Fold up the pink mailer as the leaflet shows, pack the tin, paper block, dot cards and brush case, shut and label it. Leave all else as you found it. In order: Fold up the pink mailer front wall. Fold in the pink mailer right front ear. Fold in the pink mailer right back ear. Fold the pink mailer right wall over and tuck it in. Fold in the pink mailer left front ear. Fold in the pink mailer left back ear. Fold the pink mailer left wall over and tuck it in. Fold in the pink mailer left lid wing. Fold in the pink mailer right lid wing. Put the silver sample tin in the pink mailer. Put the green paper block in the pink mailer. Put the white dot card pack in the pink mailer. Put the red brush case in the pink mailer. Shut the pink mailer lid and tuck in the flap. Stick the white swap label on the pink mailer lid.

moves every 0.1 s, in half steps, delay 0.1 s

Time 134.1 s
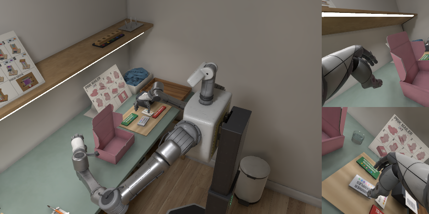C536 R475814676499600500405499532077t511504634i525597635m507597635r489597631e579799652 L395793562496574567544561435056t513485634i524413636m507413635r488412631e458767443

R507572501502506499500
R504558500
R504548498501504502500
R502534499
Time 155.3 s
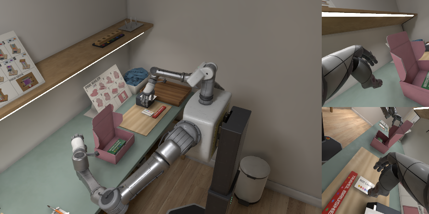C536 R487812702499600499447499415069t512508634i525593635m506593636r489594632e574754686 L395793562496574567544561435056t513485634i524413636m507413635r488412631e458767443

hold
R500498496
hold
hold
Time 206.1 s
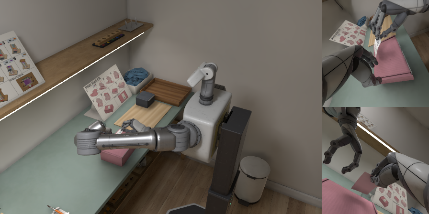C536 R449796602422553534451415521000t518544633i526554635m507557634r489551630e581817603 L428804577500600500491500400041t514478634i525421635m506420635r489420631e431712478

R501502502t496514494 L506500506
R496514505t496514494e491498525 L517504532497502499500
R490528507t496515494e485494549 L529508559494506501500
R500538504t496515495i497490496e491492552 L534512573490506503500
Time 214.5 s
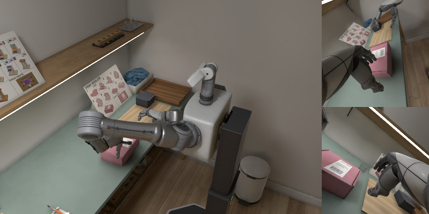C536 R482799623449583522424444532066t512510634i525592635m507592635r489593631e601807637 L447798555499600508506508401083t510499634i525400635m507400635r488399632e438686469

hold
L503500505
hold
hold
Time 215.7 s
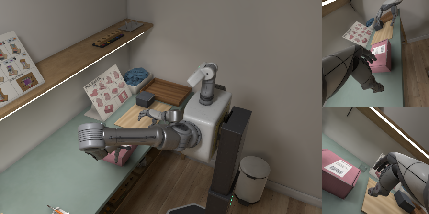C536 R482799623449583522424444532066t512510634i525592635m507592635r489593631e601807636 L446798549499600509509509401083t510499634i525400635m507400635r488399632e440689459

hold
hold
hold
hold
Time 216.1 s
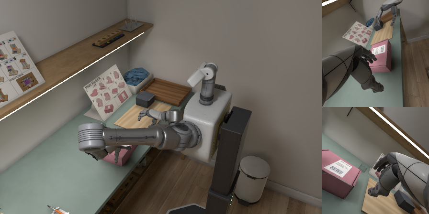C536 R482799623449583522424444532066t512510634i525592635m507592635r489593631e601807636 L446798549499600509509509401083t510499634i525400635m507400635r488399632e440689459

done
